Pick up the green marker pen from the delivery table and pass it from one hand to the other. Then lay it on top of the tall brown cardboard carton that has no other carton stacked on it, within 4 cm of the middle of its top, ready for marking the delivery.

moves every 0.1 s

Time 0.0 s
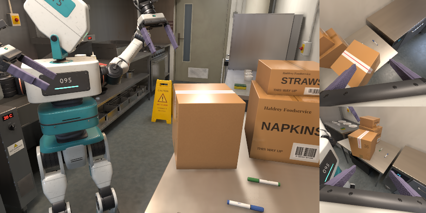C521 R407548445577560521525502403128e311567418 L508530518541583462426507434128e475522602

L500500500500500500460
L501502499499501499460
L502505497497503498460
L504509495495506496500
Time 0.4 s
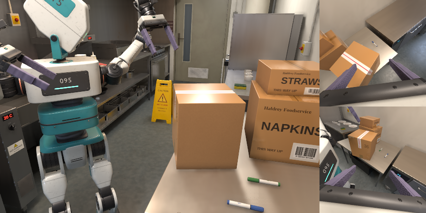C521 R407548445577560521525502403128e311567418 L509532518542581458424506436113e476525603

L506514494493508494462
L507516492490510493500
L507517489489511493500
L507517486488512493500e515551505
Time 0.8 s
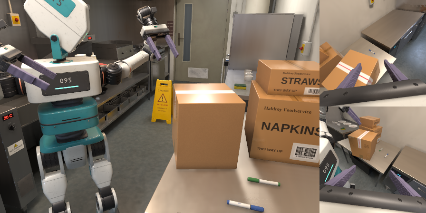C521 R407548445577560521525502403128e311567418 L512538514542570443416506446086e486544606

L505516484488512494500e499544512
L504515483488512494500e489536514
L504515482488512495500
L504515479488513497500
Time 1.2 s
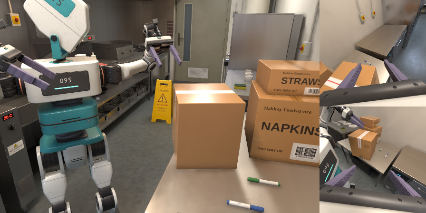C521 R407548445577560521525502403128e311567418 L514546505533552421407505464086e483561611

L503513476488513497500
L502512472488513498500
L500510467488513499500
L500508461488514500500
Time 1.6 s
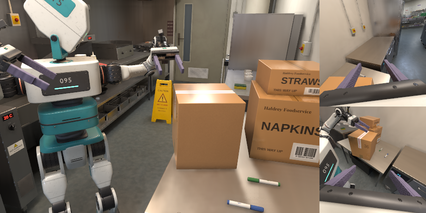C521 R407548445577560521525502403128e311567418 L514550492517536408402502483086e482570611

L499506454489514500500
L497503449491512500500
L496501447493510501500
L496498447495509501500
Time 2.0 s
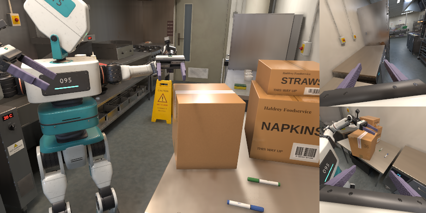C521 R407548445577560521525502403128e311567418 L513551470499524403400501501086e494569602

L496496446496507501500
L495495446498505501500
L495494447499503501500
L496494447499502500500
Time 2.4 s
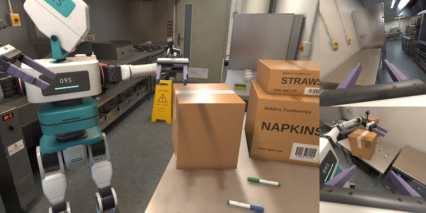C521 R407548445577560521525502403128e311567418 L511549446492521403400500509086e508563584

L496494446500501500500
L497494446e517490448
L498495446e513489449
L499496447500498500500e508487451
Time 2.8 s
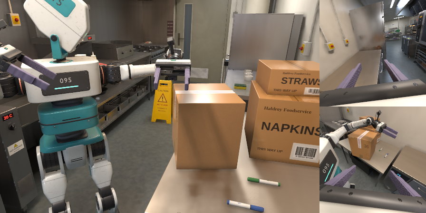C521 R407548445577560521525502403128e311566418 L510547426491521403400500510086e515559562

L500500446500497501500e505490450
L502500446499496501500e501491451
L503504446499495501500e498493452
L505506447499493500500e495496453
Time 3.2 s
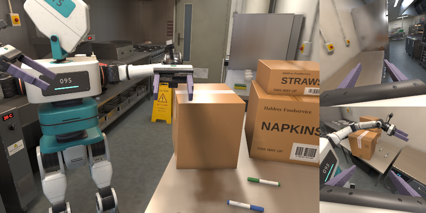C521 R407548445577560521525502403128e311567418 L511548399496520402400500504086e516555540

L507510447499492500500e492497453
L509514448498492500500e489500454
L512517449498491501500e486505453
L515522452498490501500e484512456
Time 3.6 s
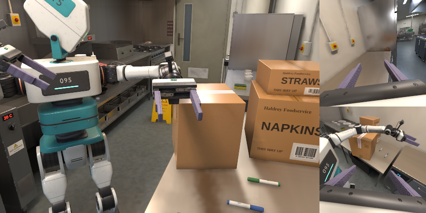C521 R407548445577560521525502403128e311567418 L514553380506519402400501494086e512554520

L517526455497489501500e481516455
L520531460497488500500
L523536465497489500500
L526540473497490501500
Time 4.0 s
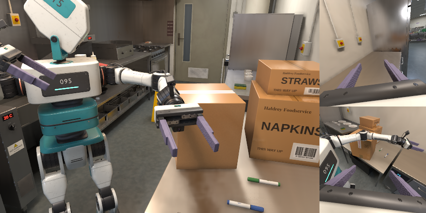C521 R407548445577560521525502403128e311567418 L523567361522514403402501478086e503563502

L528545482497490501500
L530547490498491500500
L531548497498492500500
L532547505498492501500
